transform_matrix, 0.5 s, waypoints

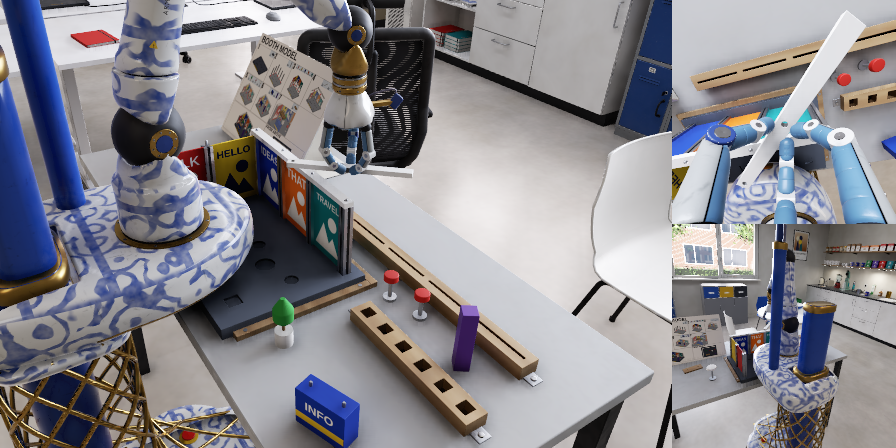R 399 -66 221, 3 1 -100, -69 -73 -3, 18, tips 0 -21 146, 11 10 144, -11 10 144. Base. Camera -171 -903 735, 46 71 -54, 84 -53 2
matrix: 0.727 -0.686 0.031 0.399 -0.686 -0.727 0.010 -0.066 0.016 -0.028 -0.999 0.221; gripper: 0.018; thumb: 0.000 -0.021 0.146; index: 0.011 0.010 0.144; middle: -0.011 0.010 0.144
base: 0.000 0.000 0.000

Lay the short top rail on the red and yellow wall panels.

matrix: 0.947 -0.319 0.019 0.318 -0.320 -0.947 0.041 0.113 0.005 -0.045 -0.999 0.225; gripper: 0.003; thumb: 0.000 -0.010 0.142; index: 0.007 0.004 0.141; middle: -0.006 0.003 0.141
